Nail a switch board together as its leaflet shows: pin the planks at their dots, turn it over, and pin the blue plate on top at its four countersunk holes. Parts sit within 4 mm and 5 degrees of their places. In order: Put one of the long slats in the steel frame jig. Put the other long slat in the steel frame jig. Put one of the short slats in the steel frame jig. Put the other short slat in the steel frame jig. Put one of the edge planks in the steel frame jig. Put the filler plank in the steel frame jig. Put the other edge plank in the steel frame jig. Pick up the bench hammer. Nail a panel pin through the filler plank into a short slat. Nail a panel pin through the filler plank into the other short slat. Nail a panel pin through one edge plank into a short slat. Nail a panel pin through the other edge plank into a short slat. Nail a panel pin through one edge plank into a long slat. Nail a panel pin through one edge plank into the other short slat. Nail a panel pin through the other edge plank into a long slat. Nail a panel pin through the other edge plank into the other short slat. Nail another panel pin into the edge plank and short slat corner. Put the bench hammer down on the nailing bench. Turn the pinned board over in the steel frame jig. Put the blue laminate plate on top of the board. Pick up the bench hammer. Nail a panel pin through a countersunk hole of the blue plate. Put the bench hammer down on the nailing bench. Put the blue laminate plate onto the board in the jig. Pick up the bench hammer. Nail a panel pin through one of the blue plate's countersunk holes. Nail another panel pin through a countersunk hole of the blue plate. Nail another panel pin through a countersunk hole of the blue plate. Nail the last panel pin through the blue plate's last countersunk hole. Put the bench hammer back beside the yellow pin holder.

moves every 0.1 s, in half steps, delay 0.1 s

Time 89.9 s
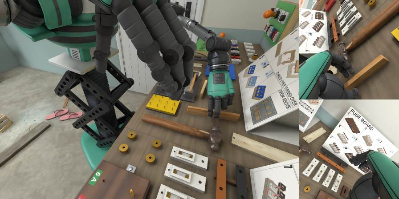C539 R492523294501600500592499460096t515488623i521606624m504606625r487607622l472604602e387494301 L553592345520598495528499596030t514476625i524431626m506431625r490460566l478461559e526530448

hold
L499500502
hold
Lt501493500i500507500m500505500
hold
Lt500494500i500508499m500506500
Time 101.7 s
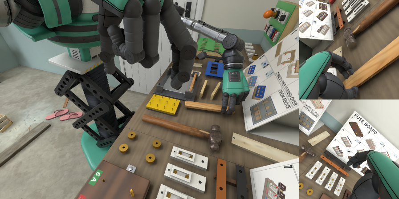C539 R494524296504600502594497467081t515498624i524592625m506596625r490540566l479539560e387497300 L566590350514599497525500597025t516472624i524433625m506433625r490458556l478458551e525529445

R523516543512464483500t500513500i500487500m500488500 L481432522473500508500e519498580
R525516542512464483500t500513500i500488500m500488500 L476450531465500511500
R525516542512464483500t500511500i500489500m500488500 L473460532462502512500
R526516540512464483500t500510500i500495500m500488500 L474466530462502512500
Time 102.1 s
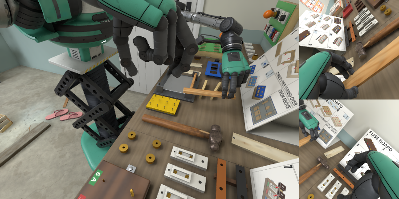C539 R499527305513598512599488491051t515513624i524577625m506581625r490540566l479539560e386499300 L562576353510597480525517595025t516472624i524433625m506433625r490458556l478458551e529528460

R524516539512464483500t500508500i500496500m500495500 L475466528463500510500
R524516541512464483500t500502500m500496500 L475466528463500510500
R524516541512466483500i500499500m500499500 L475468528460500511500
R525516542512466483500t500504499i499497499m500496499r500500499l500500499 L475470528460500511500
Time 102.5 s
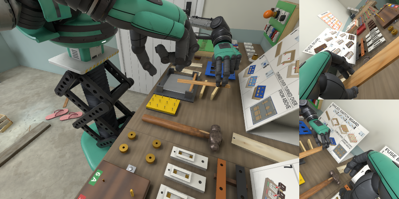C539 R505531314520595523596477515032t515523624i524570625m506571625r490540566l479539560e390506298 L556568358504589455523543587025t515472624i524433625m506433625r490458556l478458551e526536475

R525518542513464486500t500502500i500499500m500499500 L476472529463500510500e470542548
R525518542513464486500t500504500i500498500m500498500 L479474523468500508500
R528516541512464483500t500500501i500501500m500501500 L484480517475500507500
R526516540512466483500t500499500i500501500r500500501 L489488510484502506500
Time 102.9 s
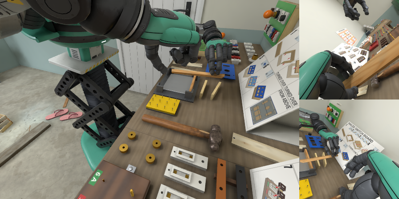C539 R510534323522590537587465535028t515525624i524568625m506569625r490540566l479539559e398517296 L552561363499575434520565574025t515472624i524433625m506433625r490458556l478458551e521544485

R526516540512466483500t500499500
R525516542511464485500
R527516542511464485500 L498500499
R527516542512464483500
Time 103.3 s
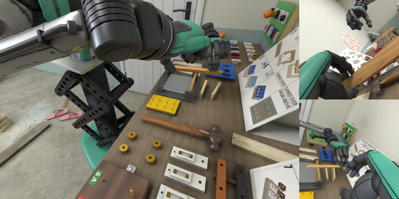C539 R515537331522585549571452551030t515524624i524569625m506569625r490540566l479539559e409531297 L550560364497571429518570569025t515472624i524433625m506433625r490458556l478458551e519548486

R527518542512466483500
R527516542511466485500 Lt500480494r500499500
R528516541511464485500
R528516541512464483500
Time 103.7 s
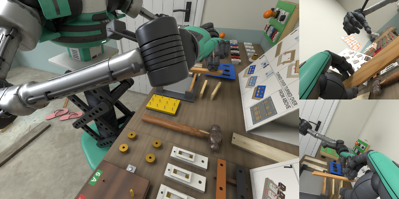C539 R521540340517578560551441562030t515524624i524569625m506569625r490540566l479539559e424541301 L550560364497571429518570569025t515472624i524433625m506433625r490458556l478458551e519547486

R527518542512464483500e573520532
R528524547508468486500
R524532554507474488500
R518538554506482492500
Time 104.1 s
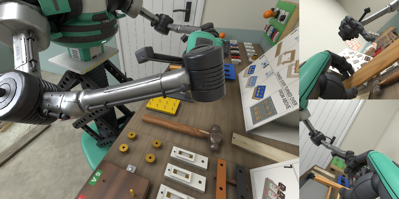C539 R526544349509572569527431567030t515524624i524569625m506569625r490540566l479539559e439546308 L550560364496571429518570569024t514473624i524433625m506433625r490457556l478458551e519548486

R509538545
R502526529501498498500
Lt503480494
hold
